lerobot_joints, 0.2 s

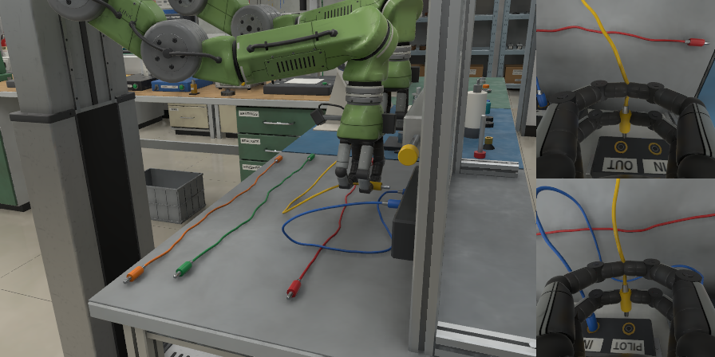R joints -17 15 26 57 132 125 66, 548 -77 88, -1 -9 -100, 5 99 -9, 0, tips 18 -6 129, 18 4 129, -18 11 129, -18 -12 128. L joints 0 6 44 53 133 129 47, 555 202 127, -1 0 -100, -6 100 0, 0, tips 18 6 129, 18 -4 129, -18 -11 128, -18 11 128. Torso joints 810. Base. Camera 719 -853 395, -38 86 -33, 92 39 -5
{"right_j1.pos": -16.9, "right_j2.pos": 15.1, "right_j3.pos": 26.3, "right_j4.pos": 56.8, "right_j5.pos": 131.5, "right_j6.pos": 124.7, "right_j7.pos": 65.7, "right_grip.pos": 0, "right_thumb_x.pos": 18.0, "right_thumb_y.pos": -6.3, "right_thumb_z.pos": 128.6, "right_index_x.pos": 18.4, "right_index_y.pos": 3.9, "right_index_z.pos": 128.9, "right_middle_x.pos": -18.4, "right_middle_y.pos": 11.0, "right_middle_z.pos": 128.6, "right_ring_x.pos": -18.4, "right_ring_y.pos": -11.7, "right_ring_z.pos": 128.4, "left_j1.pos": 0.3, "left_j2.pos": 5.7, "left_j3.pos": 44.3, "left_j4.pos": 52.6, "left_j5.pos": 133.2, "left_j6.pos": 129.3, "left_j7.pos": 46.7, "left_grip.pos": 0, "left_thumb_x.pos": 18.4, "left_thumb_y.pos": 6.3, "left_thumb_z.pos": 128.7, "left_index_x.pos": 18.4, "left_index_y.pos": -4.0, "left_index_z.pos": 128.5, "left_middle_x.pos": -18.4, "left_middle_y.pos": -11.4, "left_middle_z.pos": 128.2, "left_ring_x.pos": -18.4, "left_ring_y.pos": 11.4, "left_ring_z.pos": 128.1, "t1.pos": 809.5, "forward.pos": 0.0, "left.pos": 0.0, "turn_left.pos": 0.0}

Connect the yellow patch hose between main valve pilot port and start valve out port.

{"right_j1.pos": -16.4, "right_j2.pos": 18.6, "right_j3.pos": 24.0, "right_j4.pos": 54.3, "right_j5.pos": 133.6, "right_j6.pos": 120.7, "right_j7.pos": 64.4, "right_grip.pos": 0, "right_thumb_x.pos": 18.2, "right_thumb_y.pos": 9.8, "right_thumb_z.pos": 116.4, "right_index_x.pos": 18.4, "right_index_y.pos": -21.9, "right_index_z.pos": 107.6, "right_middle_x.pos": -18.4, "right_middle_y.pos": -15.4, "right_middle_z.pos": 108.7, "right_ring_x.pos": -18.4, "right_ring_y.pos": 15.1, "right_ring_z.pos": 110.2, "left_j1.pos": 0.5, "left_j2.pos": 8.3, "left_j3.pos": 42.4, "left_j4.pos": 51.3, "left_j5.pos": 135.0, "left_j6.pos": 126.9, "left_j7.pos": 45.2, "left_grip.pos": 0, "left_thumb_x.pos": 18.4, "left_thumb_y.pos": -9.9, "left_thumb_z.pos": 115.8, "left_index_x.pos": 18.4, "left_index_y.pos": 20.9, "left_index_z.pos": 107.0, "left_middle_x.pos": -18.4, "left_middle_y.pos": 14.2, "left_middle_z.pos": 109.2, "left_ring_x.pos": -18.4, "left_ring_y.pos": -14.6, "left_ring_z.pos": 110.0, "t1.pos": 809.5, "forward.pos": 0.0, "left.pos": 0.0, "turn_left.pos": 0.0}
